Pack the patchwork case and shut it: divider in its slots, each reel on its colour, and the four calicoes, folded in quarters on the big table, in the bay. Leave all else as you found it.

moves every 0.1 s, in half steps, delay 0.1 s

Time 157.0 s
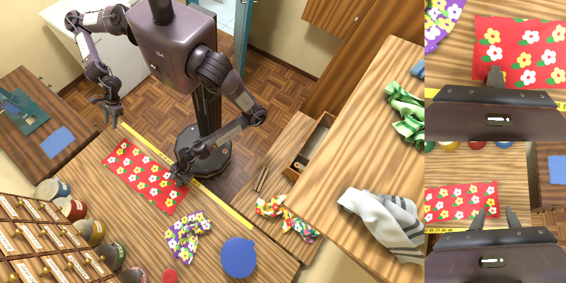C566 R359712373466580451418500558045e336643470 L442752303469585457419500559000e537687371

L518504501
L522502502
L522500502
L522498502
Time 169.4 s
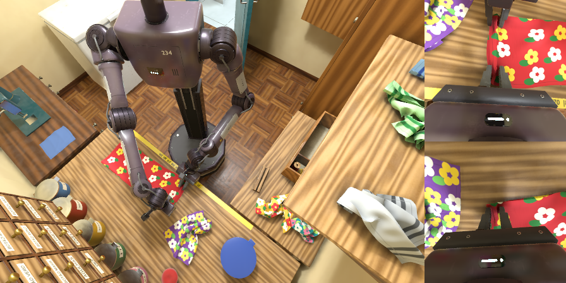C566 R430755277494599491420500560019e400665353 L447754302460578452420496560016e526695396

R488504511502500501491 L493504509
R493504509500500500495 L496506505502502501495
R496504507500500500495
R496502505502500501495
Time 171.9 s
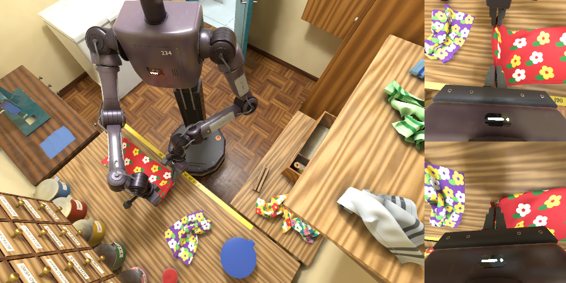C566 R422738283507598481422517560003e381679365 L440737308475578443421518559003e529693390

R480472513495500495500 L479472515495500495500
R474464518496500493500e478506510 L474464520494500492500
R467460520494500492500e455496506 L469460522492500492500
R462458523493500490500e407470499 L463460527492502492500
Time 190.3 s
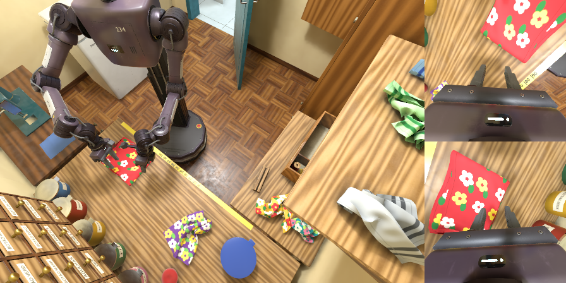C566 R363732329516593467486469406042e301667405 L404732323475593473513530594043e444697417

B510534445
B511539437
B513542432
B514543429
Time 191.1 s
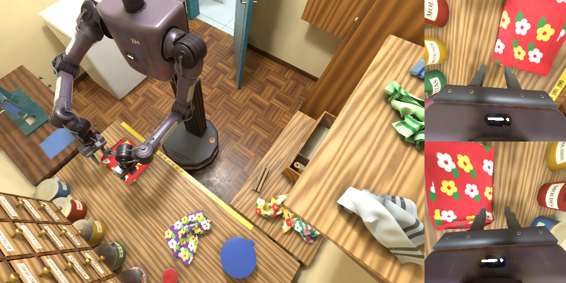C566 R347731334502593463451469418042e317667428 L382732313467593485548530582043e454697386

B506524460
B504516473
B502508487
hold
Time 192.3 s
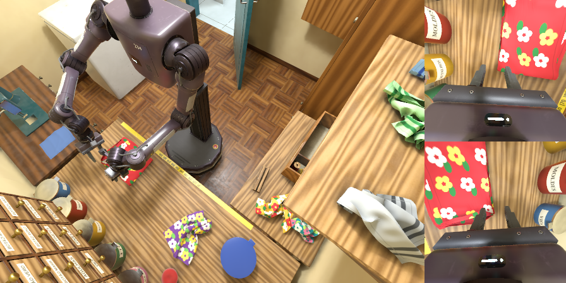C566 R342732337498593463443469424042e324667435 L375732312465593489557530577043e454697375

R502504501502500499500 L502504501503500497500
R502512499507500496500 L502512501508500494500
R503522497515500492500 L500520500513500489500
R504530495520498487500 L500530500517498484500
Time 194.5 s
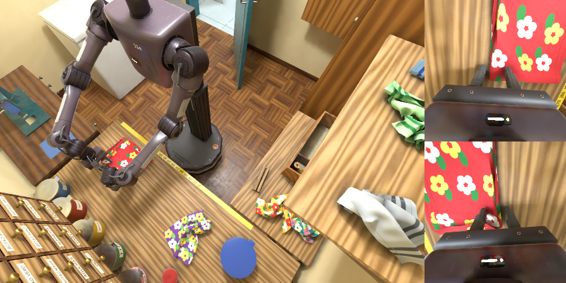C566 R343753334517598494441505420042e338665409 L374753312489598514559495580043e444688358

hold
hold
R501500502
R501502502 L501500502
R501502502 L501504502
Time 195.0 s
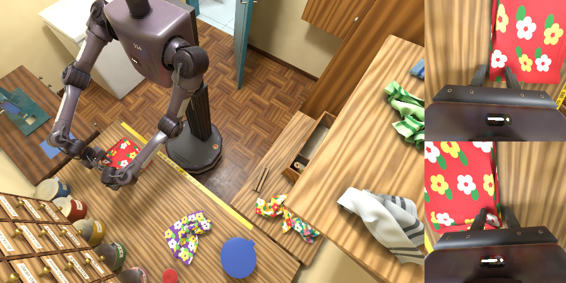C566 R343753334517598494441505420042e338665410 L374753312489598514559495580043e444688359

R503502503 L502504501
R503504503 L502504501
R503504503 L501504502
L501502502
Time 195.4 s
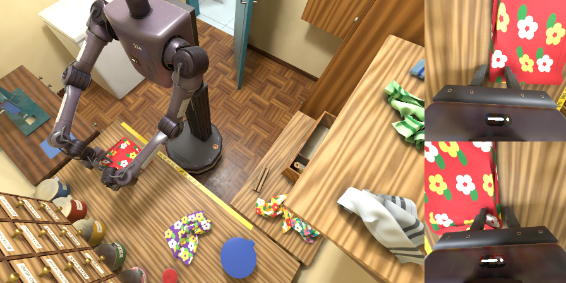C566 R343754334517598494441505420042e338665409 L374754312489598514559495580043e444688358

R501500502 L501502502
R503500505500498500490 L503504503500500500489
R504498507 L504504507
R506498510500500500479 L507502510500500500479
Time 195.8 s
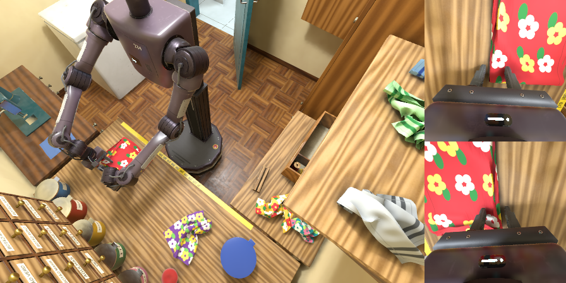C566 R343755334517598494441505420042e339665409 L374755312489598514559495580043e444688358

R507498510 L509502513
R507498510500500500490 L509504513502500501490
R507500510500500500490 L507504510500500500490
R508502508499500502490 L509504511500500500490
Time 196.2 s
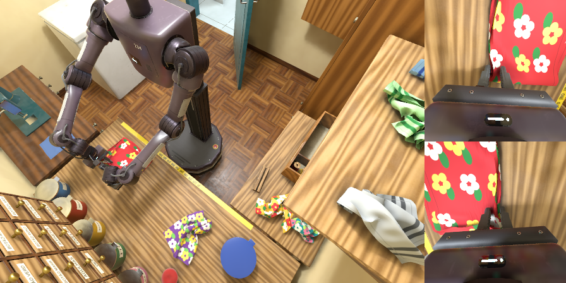C566 R344755336517598494441505419021e338666411 L375755314489598515559495580022e445689359

R507502510499500502490 L511504513500500500490
R507502510500500500493 L509504513
R504502507500500500494 L507506506500500500494
L505506504500500500494
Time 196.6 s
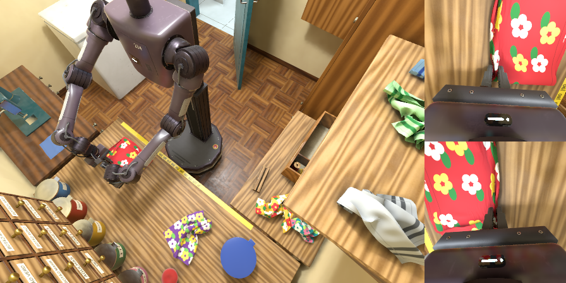C566 R345755337517598493441505419007e337667413 L376755316489598514559495581012e446690361

L505504504500500500494
hold
hold
hold
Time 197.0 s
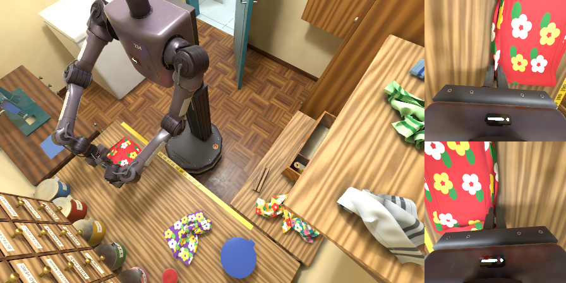C566 R345755338517598493441504419004e336667414 L376755316489598514559495581006e446690362

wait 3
R501496504 L505498504499500502500
R503488505497502503500 L507490506497500503500
R505478505492502506500 L507480506493500504490
R504470507490500507500 L506470508490500507500
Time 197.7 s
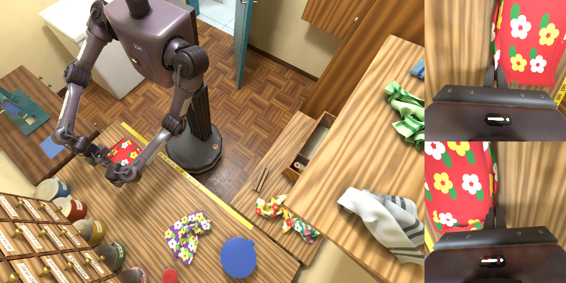C566 R346753338515598492441502420004e336668415 L377754316487598512559498581006e447691363

R507464510489500509500 L507464512487500509500
R509458513487500511500 L509458513487500511500
R511452513485500510500 L511452513487500511500
R510452515485500510500 L512452516485500510500
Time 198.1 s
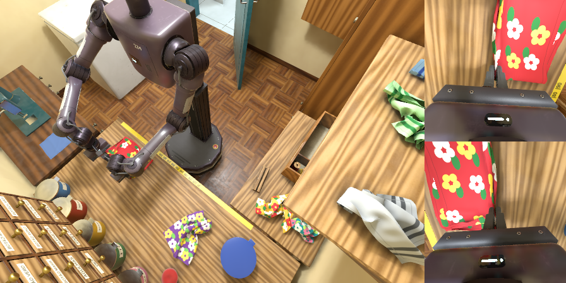C566 R347745340508598482441490420004e331669424 L378745318480598503559510580005e450695371

R511458513487500511500 L511460513487500509500
R509468511490500507500 L509468511490500507500
R506478508492500506500 L507476506492500506500
R505484505 L505484504495500505500
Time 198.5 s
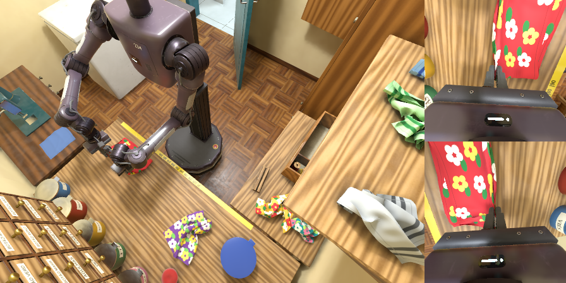C566 R349737343501596473442478421004e327669432 L380737321474596493558521579005e454697378

R503492503498500501500
hold
hold
L501498502
hold
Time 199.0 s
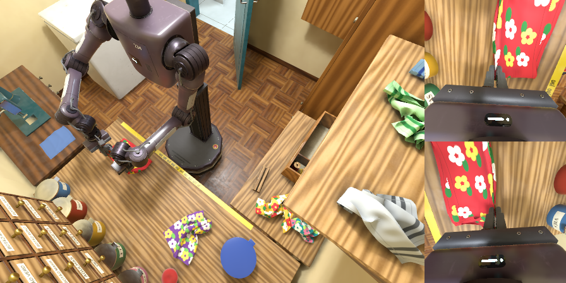C566 R349735343500596471442476422004e326669434 L380736321472596492557523579005e455698379

hold
hold
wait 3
Le506502508
Le510504517
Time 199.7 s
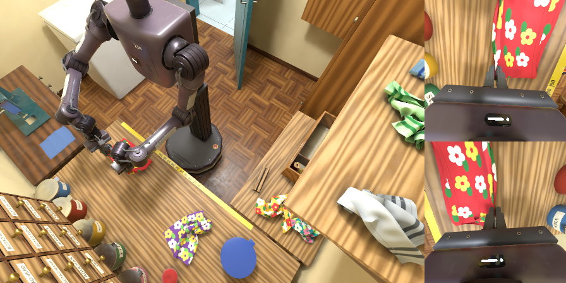C566 R349735343500596471442476422004e326669434 L380736321472596492557523579005e455698379

R502498501 Le510504515
L502498501e509504511
Le510504509
hold
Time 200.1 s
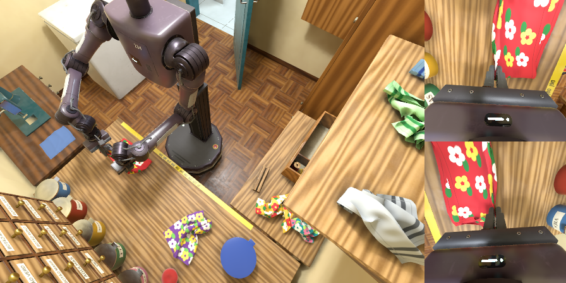C566 R349735343500596471442476422004e326669434 L380736321472596492557523579005e457698384

Le509502507
hold
Le507502506
hold
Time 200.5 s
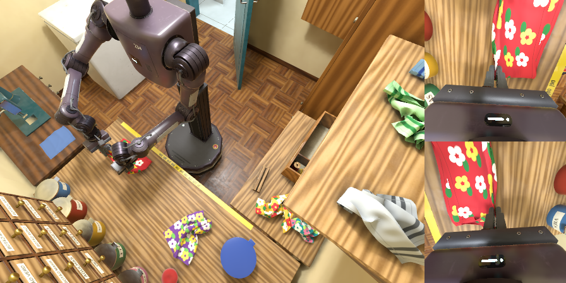C566 R349735343500596471442476422004e326669434 L380736321472596492557523579005e459699386

R505492505499500502500 L505490505497500503500
R508480508495500505500 L508480508493500504500
R513468514492500508500 L513468514490500506500
R517458521489500509500 L515456519489500509500
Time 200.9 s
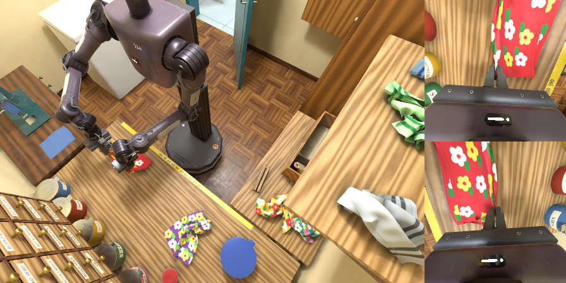C566 R350733344498595469443473422004e326669435 L381733322470595489557527578005e462699388

R518446524485500510500 L518448524487500511500
R518440526484500512500 L520442526484500512500
R521440521484500512500e482476514 L523442521484500512500
R524442511484500512500e475460499 L523442513484500512500
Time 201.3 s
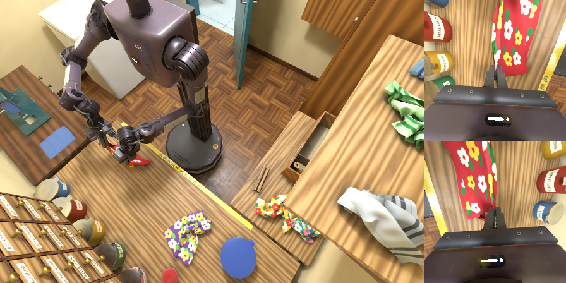C566 R353723348491591460445462426004e323668441 L384723327464591480554538575005e471700392

R526444497487500509500e477454479 L524446496485500508500
R530448483490498506500e484454460 L528448481488498505500e515500498
R533450472490498506500e491454445 L532450469489498503500
R535450464491498504500e497450439 L533450464489498503500
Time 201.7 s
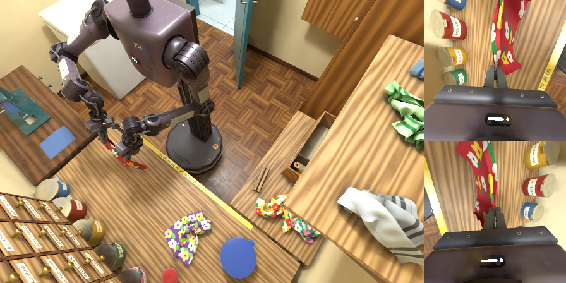C566 R359709347485585449449450430004e318658437 L390709325458585469551550570005e478700393

R534450462491498504500e501444436 L532450459489498503500
R534450462491498504500e505440439 L532452459489496503500
R536450462490498506500e511440439 L532450459487496503500
R536448462490500506500e513434439 L534450460487498503500
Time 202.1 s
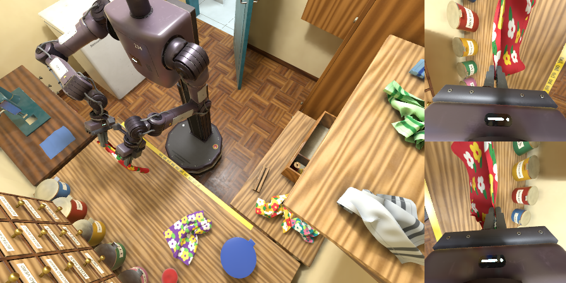C566 R366698338483580443452443434004e318646423 L397698316457581461548557566005e474700395

R536450462491500504500e518430445 L534452460489498503500e468500497
R534450462491498504500e522428452 L532450461489496503500
R530454467491498504500e520434460 L529456464489496503500
R527460472491498504500e519446468 L525462470491498502500
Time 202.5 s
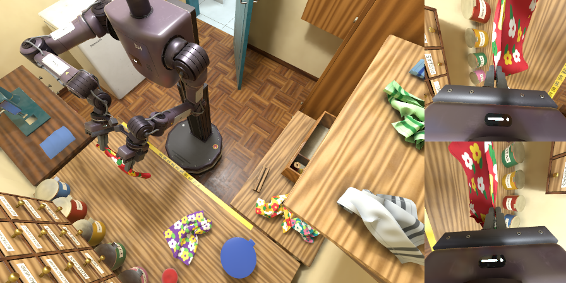C566 R374687329481575437454436438004e323630411 L404688307456577453546564562005e468700394

R520470481493500502500e519460478 L519472478494498500500e483498485
R513480489496500501500e512472487 L512478487496498501500e499500483
R509490496e506486493 L508488494496500501500e501500488
Le502500494
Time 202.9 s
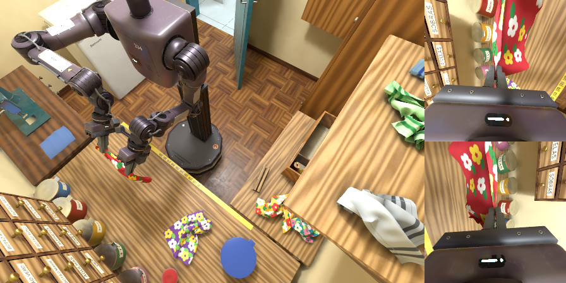C566 R378682325480572434455433440004e327621405 L408682302456574450545567560005e463699392

hold
R499498502
hold
hold
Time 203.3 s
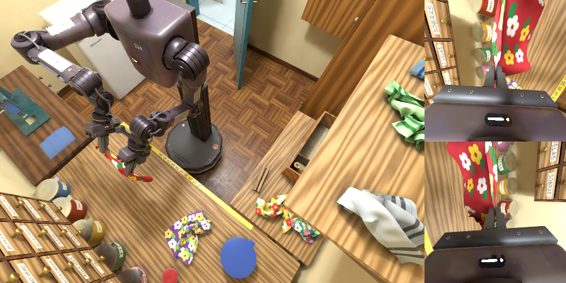C566 R378682325481572434455433440004e327620405 L408682302456574449545567559005e464699392

hold
R499498504
hold
hold
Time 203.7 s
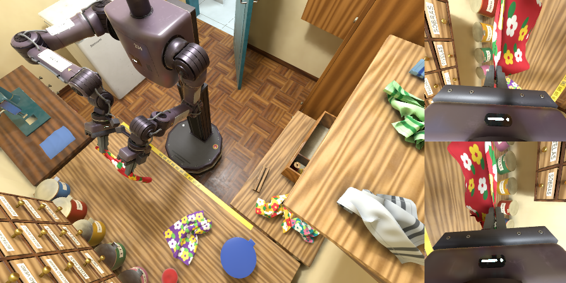C566 R377682325481572434455433440004e327620405 L408682302456574450545567559005e464699392

hold
hold
hold
hold
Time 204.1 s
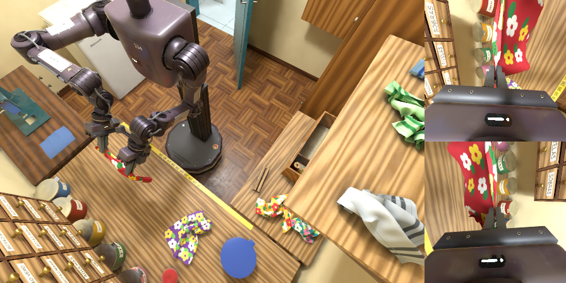C566 R377682325481572434455433440004e327620405 L408682302456574450545567559005e464699392

hold
hold
hold
hold
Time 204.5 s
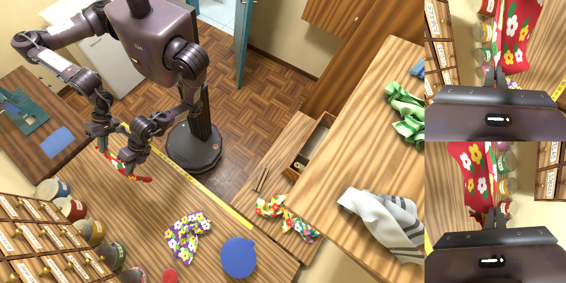C566 R377682325481572434455433440004e327620405 L408682302456574450545567559005e464699392

hold
Re498514501
Re496534501
Re495552503
Re497558503
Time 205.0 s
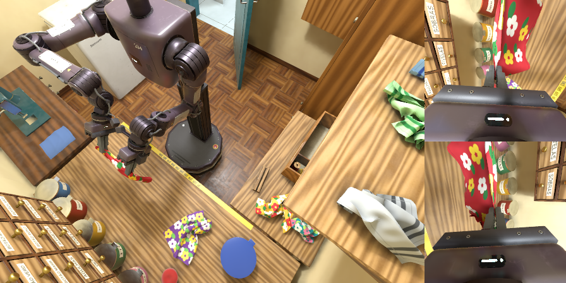C566 R378682325481572434455433440004e326623405 L408682302456574450545567559005e464699392

Re506556502
hold
hold
hold
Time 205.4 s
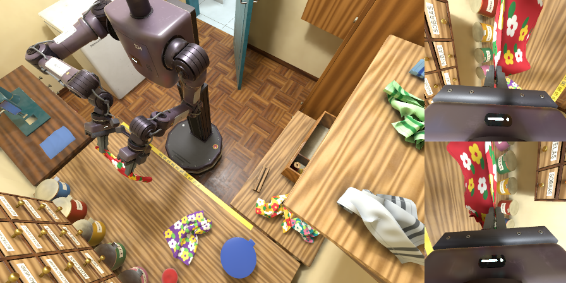C566 R377682325481572434455433440004e327634406 L408682302456574450545567559005e463700392

hold
hold
hold
hold
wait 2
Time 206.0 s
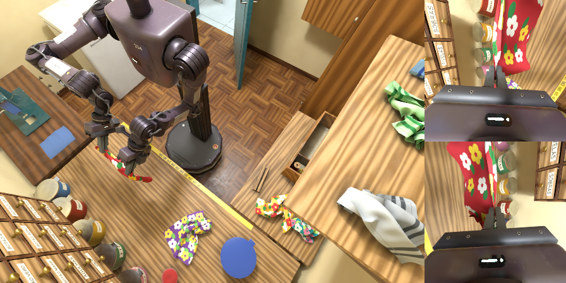C566 R377682325480572434455433440004e327633406 L408682302456574450545567559005e463700392

Le512500489
Le519502483
hold
hold
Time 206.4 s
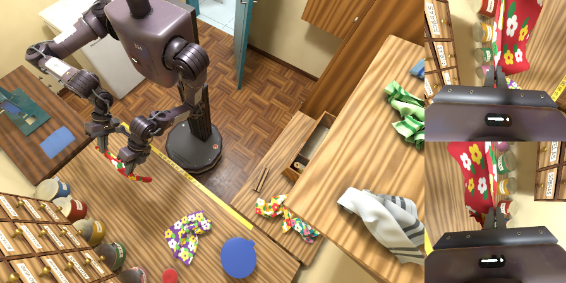C566 R377682325481572434456433440004e327633406 L408682302456574450545567559005e466700391

hold
B500500501
B500501507
B500505517
B501508529
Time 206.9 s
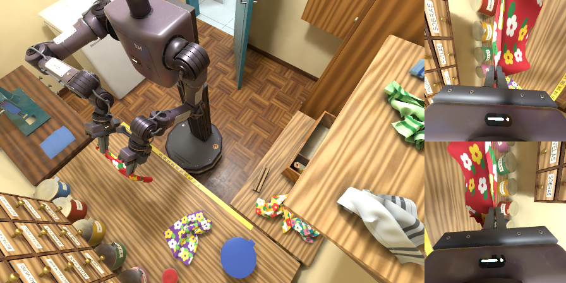C566 R379682324482572433456433440004e327633405 L410682302457574449544567560005e467700390

B501512540
B501514550
B501517558
B501519565
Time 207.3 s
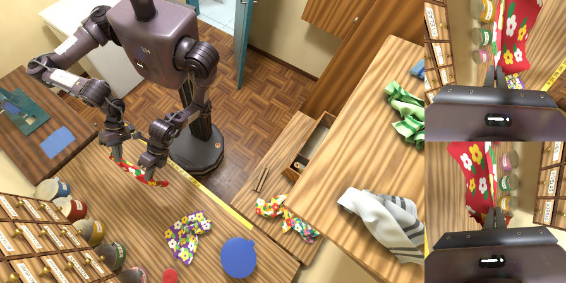C566 R395682315489572432463433435004e335633389 L428682296462574444537567564004e475700391

B501520570
B501521574
B501521576
B500521576
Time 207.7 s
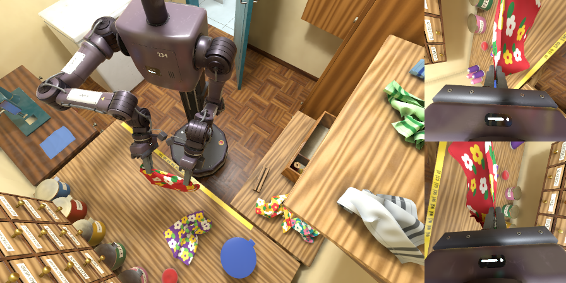C566 R434682302506572431480433428004e354633362 L470682292477574437520567571004e491700394

B500521575
B501521571
B501519565
B501516559
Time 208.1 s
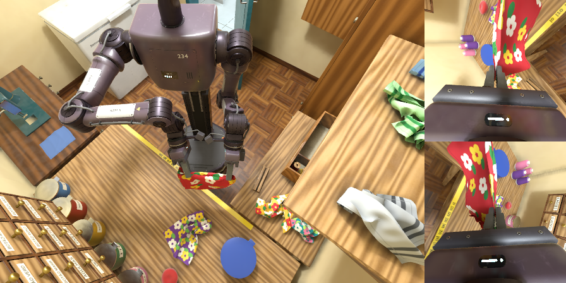C566 R467682299519572434495433426004e381633339 L505682296490574433506567574004e506700402

B501514551
B501512541
B500509530
B500505519
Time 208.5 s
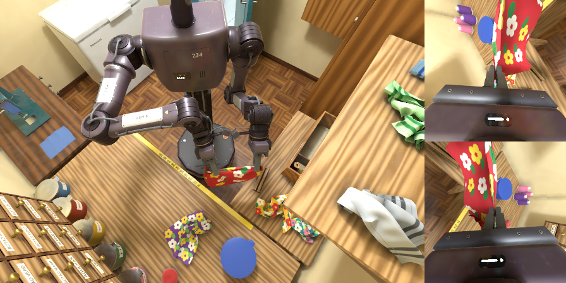C566 R494682301530572438507433426004e402633327 L532682304501574433494567574004e516700409

B500502509
B502501506
B503503513
B506505526
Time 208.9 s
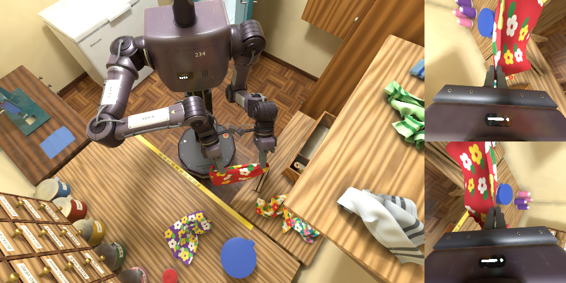C566 R500682302533572439510433426004e407633324 L538682307504574433491567573004e518700411

B508508537
B510510547
B511512555
B512513562
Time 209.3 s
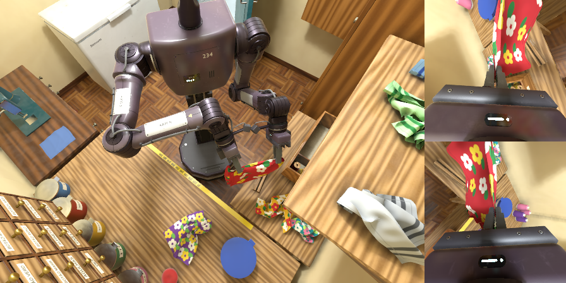C566 R520682304540572444519433428004e422633316 L556682313512574434481567572004e523700413

B513515568
B514516573
B515516576
B515516576
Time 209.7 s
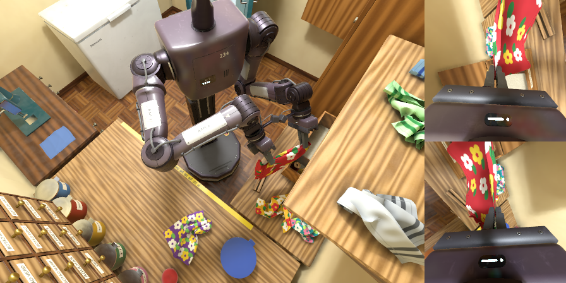C566 R552682313551572454534433434004e453633304 L585682330526574438467567566004e531700420

B515516576
B515516573
B514515570
B512513564
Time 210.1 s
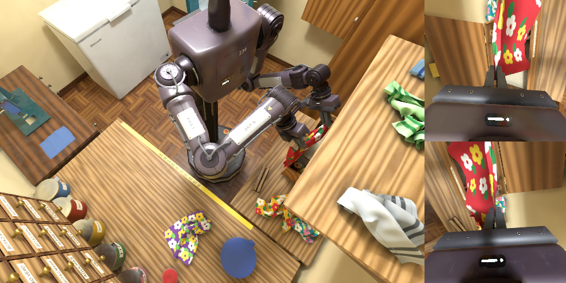C566 R583682330560572467549433444004e489633298 L612682355540574446452567557004e538700430

B511512557
B510510549
B508508540
B506506530
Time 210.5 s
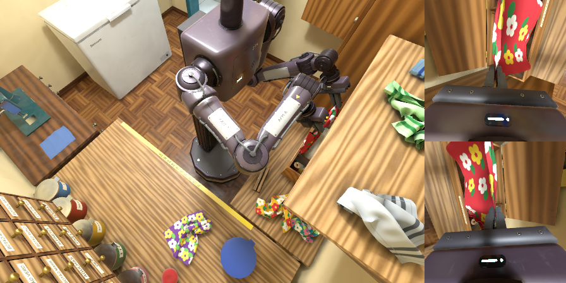C566 R603682347565572477557433453004e518633300 L628682376548574453443567547004e542700438

B504504519
hold
hold
hold
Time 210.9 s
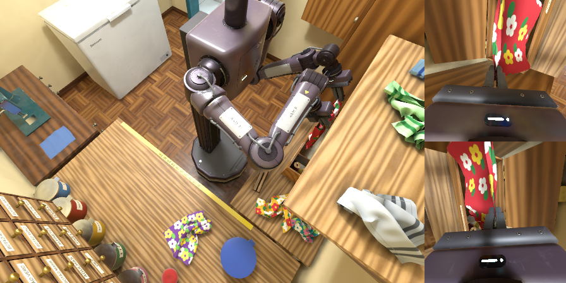C566 R609682353566572480560433455004e528633302 L631682383550574455441567545004e543700441

hold
hold
hold
hold
